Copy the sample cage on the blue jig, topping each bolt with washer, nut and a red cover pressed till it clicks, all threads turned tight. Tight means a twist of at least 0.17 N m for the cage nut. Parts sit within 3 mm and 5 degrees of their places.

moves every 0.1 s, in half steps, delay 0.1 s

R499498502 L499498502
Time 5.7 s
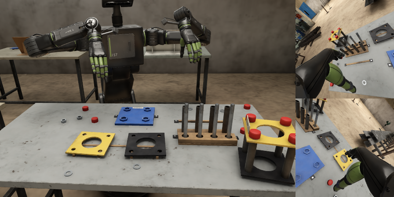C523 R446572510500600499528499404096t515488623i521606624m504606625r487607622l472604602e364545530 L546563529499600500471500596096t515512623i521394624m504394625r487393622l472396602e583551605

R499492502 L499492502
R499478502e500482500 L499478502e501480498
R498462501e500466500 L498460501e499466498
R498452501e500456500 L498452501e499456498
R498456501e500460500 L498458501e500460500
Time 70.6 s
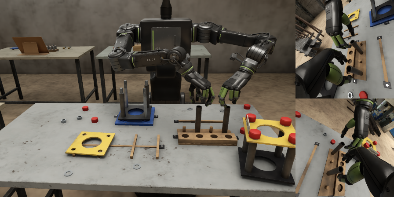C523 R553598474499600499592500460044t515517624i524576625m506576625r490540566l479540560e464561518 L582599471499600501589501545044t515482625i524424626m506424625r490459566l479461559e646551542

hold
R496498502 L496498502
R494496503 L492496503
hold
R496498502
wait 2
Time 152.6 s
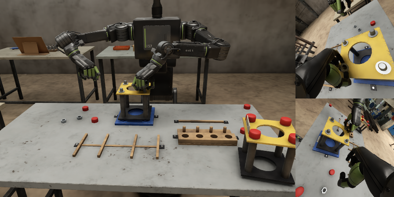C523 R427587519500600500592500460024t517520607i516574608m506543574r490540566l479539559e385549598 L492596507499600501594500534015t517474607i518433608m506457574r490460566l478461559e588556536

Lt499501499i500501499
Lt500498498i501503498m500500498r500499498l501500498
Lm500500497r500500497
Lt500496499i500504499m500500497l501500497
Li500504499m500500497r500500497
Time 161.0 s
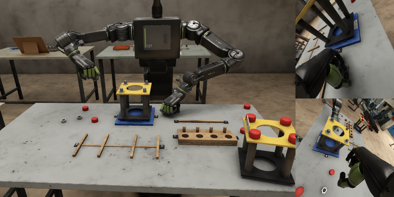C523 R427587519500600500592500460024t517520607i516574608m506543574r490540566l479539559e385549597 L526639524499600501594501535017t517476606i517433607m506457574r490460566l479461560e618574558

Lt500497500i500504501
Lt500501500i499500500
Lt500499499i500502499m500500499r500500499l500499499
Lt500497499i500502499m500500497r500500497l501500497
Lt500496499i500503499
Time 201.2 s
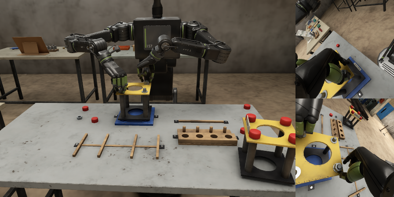C523 R468593506499600500577501436017t510523624i515567626m506543574r490540566l479539559e396549575 L493593534501600502594500467017t526476624i515433625m506457574r490460566l478461559e586560536

R493498545 L529498456t482495500
R473498497 L525500509e527496505
R482498466 L509498541t499499500
R493496471 L500498536t501500500
R497498488 L502498516
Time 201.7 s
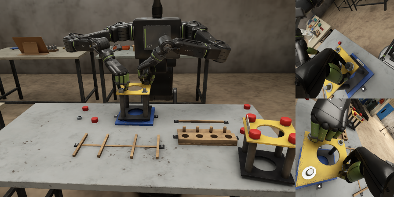C523 R466593509500600500577500436014t515527624i515568626m506543574r490540566l479539559e395550577 L496592532500600501594500467014t514473624i515432626m506457574r490460566l478461559e590559537

hold
hold
R502498502498484500500t500498500i500501499 L500500502500488500500t500503501i500498500
R502498500498466500500 L500502500500476500500
R502498500500448500500 L502502500500464500500t500502500
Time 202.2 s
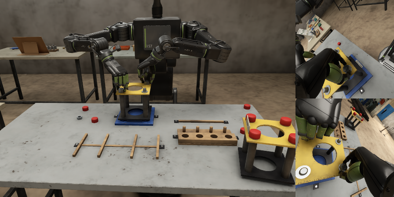C523 R466593508500600500582500443015t515526624i515568625m506543574r490540566l479539559e396550576 L496593533500600501596500473016t515475625i515431626m506457574r490460566l478461559e591559537

R502498502500440500500t500499500 L502498502500458500500
R504498504500458500500 L502496504500472502500
L502498502
L502498502500498500500
hold
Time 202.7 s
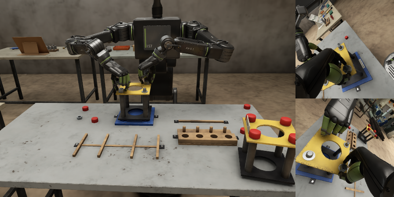C523 R466593508499600500596500473016t515525624i515569625m506543574r490540566l479539559e399552572 L496593533499600501600501495017t515476624i515431626m506457574r490460566l478461559e594559538

hold
R502498500500496500500t500505500i500497500 L502498502498502500500t500495500i500506500
R502498500500494500500e504498496 L502500502498504500500
R502498500500496500500e504496496 Lt500495500i500506500
Rt500504500i500497500e502498498 L502498502t500496500i500502499
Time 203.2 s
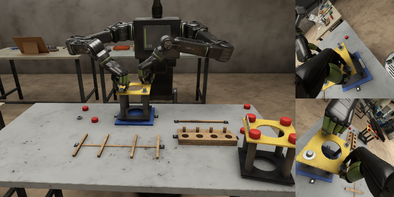C523 R466593507500600500597500475011t515529624i515567625m506543574r490540566l479539559e399551572 L496593533500600501600500494012t515472624i515435626m506457574r490460566l478461559e593559538

Rt500504500i500497500 Lt500497499i500506498
R502498502500502500500t499500500i500501500 L502498502500502500500t501489497i502513496m500500497r500500498l501500499
R502498502500514500500t500507498i501494498m500500499r500500499l500500499 L502498502500514500500t501482494i503520493r500500497l501500497
R502500504500528500500t501514495i502486496m500500497r500500497l500500497 L502498502500528500500t502481494i504521493m500500497
R502498504500548500500t502519493i503482494 L502498504500548500500m500500497r500500497l501500497
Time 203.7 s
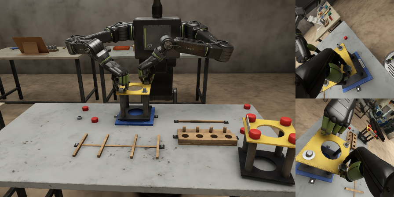C523 R466593507500600500595500469009t515530624i516565625m506543573r490540566l479539559e398551573 L496593533500600501599500487009t516470624i515437625m506457572r490460564l479461557e592559537

R504498502500564500500t503518494m500500497r500500497l501500497 L500496504500564500500t500482494m500500497r500500497
R504498502498562500500m500500497r500500497l501501497 L501498506500564500500t498482494m500500497l500499498
R502496502498552500500t506518494m500500497r500500497 L503498506500552500500t496482494m500500497r500500497l500500498
R502496502500538500500m500500497r500500497l500500498e496486502 L503498506500540500500
R502496502500528500500t508519494m500500497r500500497l500500498 L503498506500528498500t494482494m500500497r500499497l500499498
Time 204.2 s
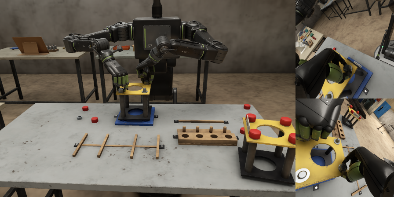C523 R466593508500600499569499428008t511531623i517564624m506543568r490540561l479540554e395549578 L495593532500600500581500442009t520470624i516437626m506457567r490460560l479460554e583560535

R502496502500516500500 L505498506500516498500
Rt510519494i500484495m500500497r500501498l500501498 Lt493482494m500500497r500499498
hold
Lt492482494m500499498r500499499l500499499
R502498502500504500500t511523492i502481493m500501499r499501499l500501499 L504498504500504500500t492478492i504524490
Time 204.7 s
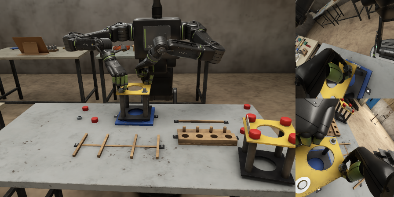C523 R467593508500600499562499422008t511531624i516564625m506543564r491541557l479540552e395548578 L495593533500600500575500434009t521470624i516436626m506456564r490459557l479459552e582560535

R502498502500514500500t512528489i503476491m500501499 L502498504500512500500t493474489i505529487m500499499r499499499
R502498502500528502500m500501499r499501499 L502498504500524498500t493473489i505530487r499499499
R502498502500544502500t512529488m500501499r500501499 L502496504500538498500e463488494
R502498502500554500500r500502499 L502496504500546500500t493473489
R500498502500550500500 L502498504500540500500
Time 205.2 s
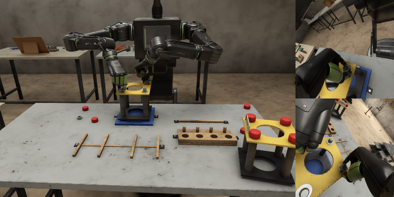C523 R467593508500600499542499409008t511531624i515564625m506545563r490542556l478541551e396548576 L495593533500600500561500421009t521470624i515437625m506455563r490458556l478458551e575558534

R500498502500536500500 L505498506500530498500t490473489i506530486
R500498500500520500500t515529488 L505496506500518498500
Lt487473489i506531486
Rt517529488
hold
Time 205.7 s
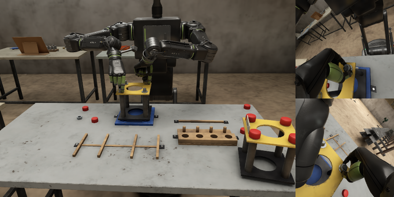C523 R467593507501600499522499403008t509531623i515564625m506545562r490543556l478541551e397548575 L495593533500600500546500411009t523470624i515437625m506455562r490458556l478458551e572558534

Rt514523492i503482494 Lt494480493i504524491
R500498502500504502500t505508498i501494498 L504498504500504500500t496493498i502508498
R500498502500506502500t500499500i500501500 Lt500501500i500499500
Rt500497500i499503500 L504498504500504498500t499503500i500497500
R500496502t500495500i499504500 L504494504t499505500i500495500
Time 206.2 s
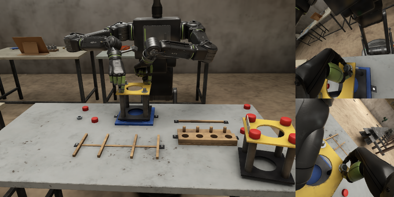C523 R467593507500600499520499402011t508529624i516566625m506545563r490543556l478541551e397548574 L495593533500600500545500411012t524471624i515435626m506455562r490458556l478458551e571558534

R500480504t504484500i499515500m500499505r500498503l500500503 L502478502t495515500i500486499m500501505r500500503l501502502
R500466504t505486501i499517500m500498507l500499503 L504464504t494513500m500501506r500501504l501503503
R490474503500498500500t505491500i500510500m500499508r500498507l501498506 L519468512t494508500i500492500m500499507r500502507l500502505
R474492503t503498500i501500500m500500506r500500504l500499504 L541478521t496502500m500500506r500500504
R448510504500496500500t502500500m500500504r500500503l500500503 L566482535i500501500m500500505r500499503l501500503e567498504
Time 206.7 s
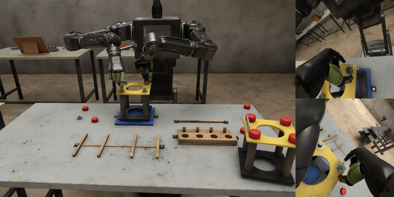C523 R464589507500600499520499402033t513515624i515582625m506543570r490541561l479540555e395547576 L498587534501600500544499410032t517485624i515421625m506456569r490459562l478461555e575556534

R426524505500492500500i500497500m500500503r500500502l500500502 L586482546500498502500m500501504r500500502l501500502e590500512
R412532506500492500500r500500502 L595482553t499500500r500500502e597502519
R408534507500492500500r500500502 L595484552l500500502
R409540511500492500500r500500502l501500501 L584488545r500501501
R413544514500492500500 L566492535502498498500r500501501
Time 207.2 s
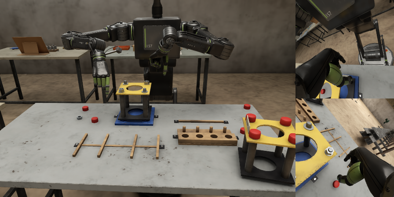C523 R443597508500600500527500404031t515515624i515578625m506544574r490541565l478540558e387548593 L520583546500600499545499411031t515485624i515422625m506457574r490458565l479461559e599556539

R422554521500492500500r500499501 L539496520
R429560526500492500500l500499501
R431562528500494500500 Lr500500501
R429562526500494500500
R431562526500494500500
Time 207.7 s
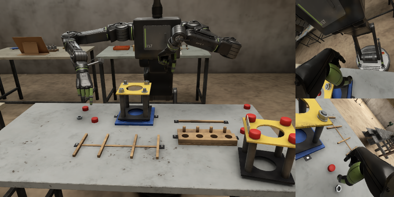C523 R422613514501600500533500406031t515515624i515578625m506544574r490540566l479539560e383549606 L527583550501600500546500411031t515485624i515422625m506457574r490459566l478461559e603556541

R435560526500494502500
R444554523500494502500
R458544517
R477524509
hold
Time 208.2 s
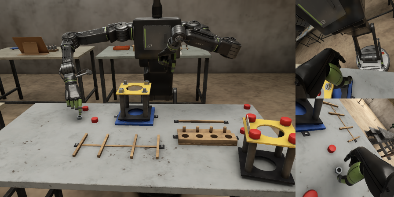C523 R407627519500600500537500407031t515515624i515578625m506544574r490540566l479539560e383551609 L527583550501600500546499411031t515485624i515422625m506457574r490459566l478461559e603556541

hold
R504496502
hold
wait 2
R504498502
hold
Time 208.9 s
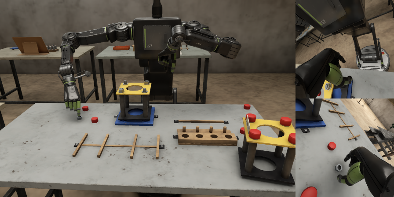C523 R407628519500600500537500407031t515515624i515578625m506544574r490540566l479539560e383551609 L527583550501600500546499411031t515485624i515422625m506457574r490459566l478461559e603556541

hold
R502496502
hold
R502502502t500505500i500495500
R502514502
R504522502498498500500
R504524502t500504500i500496500
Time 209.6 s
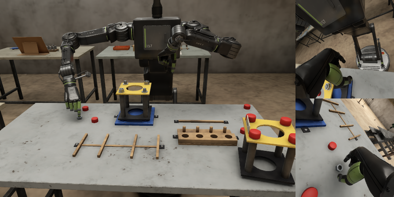C523 R407630519500600500538500407025t515519624i515574625m506544574r490540566l479539560e383552608 L527583550501600500546499411031t515485624i515422625m506457574r490459566l478461559e603556541

R504520502i500496500
R502512502t500503500i500496500
R502506502t500504500i500496500
Rt500504500i500496500e501498492
Rt500504500i500496500
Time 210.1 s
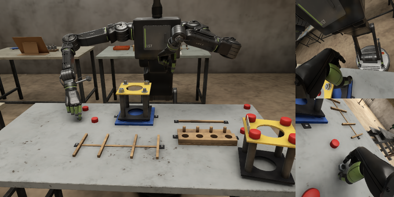C523 R407634519500600499538499408018t515523624i515569625m506544574r490540566l479539560e383553607 L527583550501600500546499411031t515485624i515422625m506457574r490459566l478461559e603556541

Rt500504500i500496500
Rt500504500i500496500
Rt500504500i500496500
Rt500504500i500495500
Rt500503499i500496499
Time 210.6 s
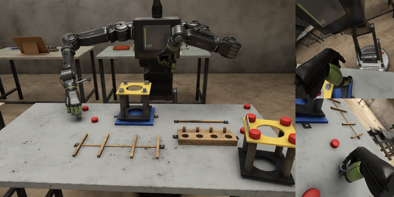C523 R407634519500600499538499408011t515528625i515564626m506544574r490540566l479539560e383552607 L527583550501600500546500411031t515485624i515422625m506457574r490459566l478461559e603556541

Rt501509497i502490497m500500498r500500498l501501498
R502486502t502516495i503485494m500500497r500500497 L511504493500492502500
R506464501t502517495i503485495m500500497r500500497l501500497 L527514475500474502500
R516436500t502517495i502485495m500500497r500500497l501500497 L541522457500458500500
R529416503m500500497r500500497 L552528446500448500500
R538406502m500500497r500500497l500500498 L557530439498442500500
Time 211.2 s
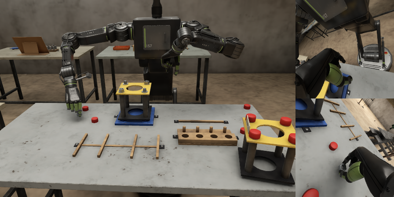C523 R409625519500600499538499408009t515529624i516563625m507544570r490540562l479539556e383549610 L532586543501600501564500423031t515485624i515422625m506457574r490459566l478461559e614558548

R540404501m500500497r500500497l500500498 L559530439498442500500
R540404501 L561528437500442500500e558492548
R540406501m500500497r500501497l500501498 L561528435500442500500e552492546
R543406503 L561528435498442500500
R542404501m500500497l500501498 L563528432498440500500
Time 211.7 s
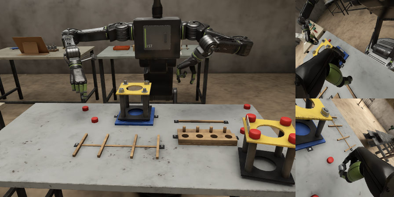C523 R420601519500600499538499407009t515529624i516563625m507544566r490540558l479540553e382545612 L548595526500600501595500468031t515485624i515422625m506457574r490459566l478461559e629557561

R538412502 L564528430500440500500
R532428502m500501498r499501499l500501499e500484482 L564528430500442500500
R520450502 L562530428498442500500
R508476501 L562528428498442500500
Rr500502499 L560530431498442500500
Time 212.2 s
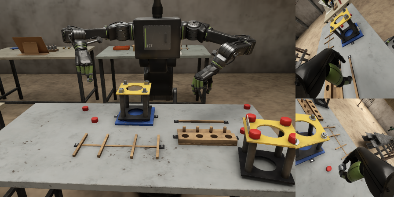C523 R427582519500600499538499407009t515529624i516563625m507545563r490541556l478541551e382542609 L565603506499600501597501523031t515485624i515422625m506457574r490459566l478461559e635557569

L560528431498442498500
L558530431500442498500
L555528433500442500500
L553530436498442500500
L553528436498442498500e490502487
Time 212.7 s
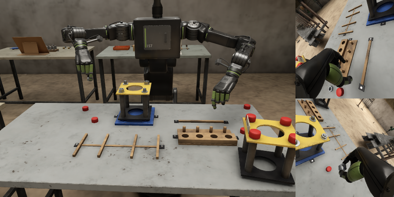C523 R427582519500600499538499408009t515529624i516563625m507545563r490543556l478541551e382542608 L581611487498600501572500570031t515485624i515422625m506457574r490459566l478461559e634559569

L551528436498442498500
L547526438498442500500
L548528442500442500500
L546528442500442498500
L544528443498440498500
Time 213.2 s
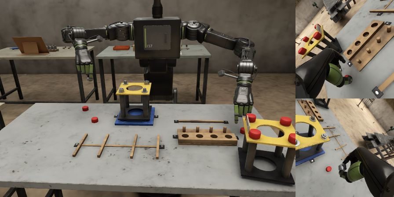C523 R427582519500600499538499408009t515529624i516563625m507545563r490543556l478541551e382542609 L595619470498600501525500597031t515485624i515422625m506457574r490459566l478461559e629562563

L544526443498440498500
L538524449500446498500
L530520460500456500500
L519514474498470500500
L507506489498486498500
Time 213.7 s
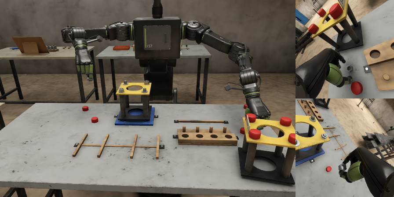C523 R427582519500600499538499408009t515529624i516563625m507545563r490543556l478541551e382542609 L606627456498600500477499597031t515485624i515422625m506457574r490459566l478461559e619566554

L500498500500496498500
hold
hold
hold
hold
L498500500
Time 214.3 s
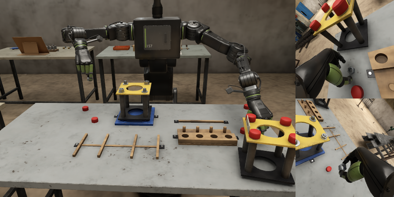C523 R427582519500600499538499408009t515529624i516563625m507545563r490543556l478541551e382542609 L606627456499600500474500596031t515485624i515422625m506457574r490459566l478461559e618566553

R500498502
L498498502
hold
R500498502
L500500502t500495500i500505500
L500510502500498500500
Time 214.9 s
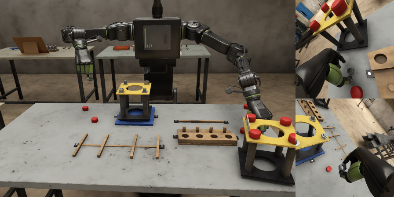C523 R427582519500600499538499408009t515529624i516563625m507545563r490543556l478541551e382542609 L606627456499600500474500596031t515485624i515422625m506457574r490459566l478461559e618566553

L500520502
L500524502498498500500t500496500i500504500
L500522504498498500500i500504500
L500518504t500496500i500504500
L500512502t500496500i500504500
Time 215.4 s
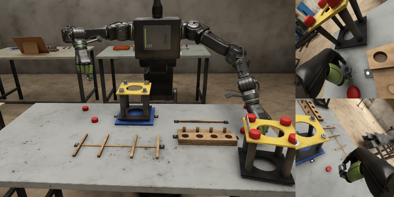C523 R427582519500600499538499408009t515529624i516563625m507545563r490543556l478541551e382542609 L606633456498600499472500596021t515478624i515429625m506457574r490459566l478461559e616569553

Lt500496500i500504500
Lt500496500i500504500
Lt500496500i500504500
Lt500495500i500505500
Lt500495500i500505500
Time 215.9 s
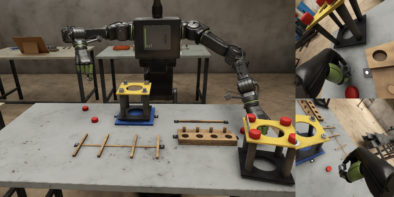C523 R427582519500600499538499408009t515529624i516563625m507545563r490543556l478541551e382542609 L606634456498600499472500596014t515474624i515434625m506457574r490459566l478461559e616569553

Lt500495500i500505500
Lt500499500i500502500
Lt501493498i501507498m500500499r500500499
R504498504500498500500 L500498504t501486496i502514496m500500497r500500497l501500498
R517498508500484500500 L495480507500504500500t502482494i503517494e510486501
R530498513500466500500 L485458510500508500500m500500497r500500497l501499497
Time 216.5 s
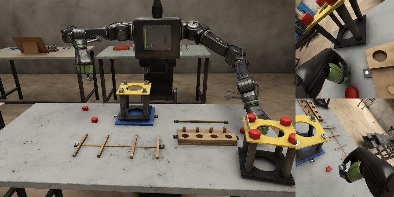C523 R428582519500600500540500408009t515529624i516563625m507545563r490543556l478541551e382542608 L606634456498600500472500596010t515471624i515437626m506457572r490459564l479461558e617568553

R540498518500450500500 L460442521500516500500t502482495i503518494m500500497r500500497
R543500521500444500500 L433442534500524500500m500500497l501500498
R545500521500440500500 L418444540500526500500m500500497r500500497l500500498
R545500521500440500500 L414452542500526500500
R542500517500440500500 L412458544502526500500i503517494m500500497r500499497l500500498
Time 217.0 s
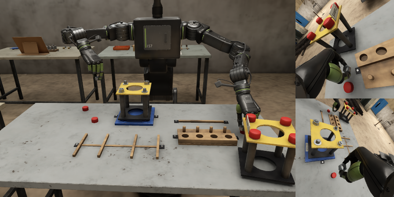C523 R439583524500600500578500437009t515529624i516563625m507545563r490543556l478541551e384544602 L590620463499600499490501600009t515471624i515437625m506456568r490460560l479460555e623563557

R542500515500440500500 L413460544502524502500e504486498
R542500515500440500500 L413460544500524502500m500500497r500499497l500499498e499486494
R540502518500440500500 L412460544500524500500e495490493
R540502516500442500500 L412460544500524500500e488494487
R540504516502442500500 L412460544502522502500m500499498r500499499l500499499e484492482
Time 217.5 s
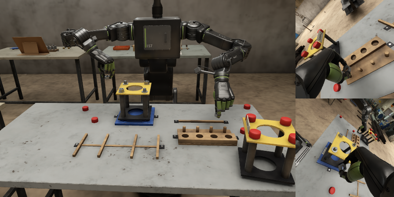C523 R449584528499600500599500488009t515529624i516563625m507545563r490543556l478541551e388546590 L567610474499600499513501599009t515471624i516437626m507456564r490458557l478459552e623561556

R542502515500440500500 L411458545502522502500
R542502515500440500500e530504444 L412458542500522500500
R542500517500442500500e534502444 L412458542500524500500
R542500517500440500500e538500441 L412456544500524500500
R544502517500440500500 L412458544500524500500
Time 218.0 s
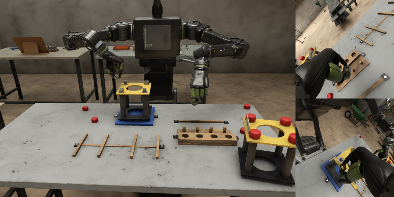C523 R460585532499600500591501542009t515529624i516563625m507545563r490543556l478541551e396547575 L543599485499600500534501594010t515471624i516437626m507455563r490458556l478459551e616558549

R542504515500442500500 L410460543500524500500
R534506512500450500500 L410460539500524500500
R523510511500460500500 L408464539500524500500e442486466
R513506509500478500500 L406468539502526502500e440484469
L404472537500526502500e438486471
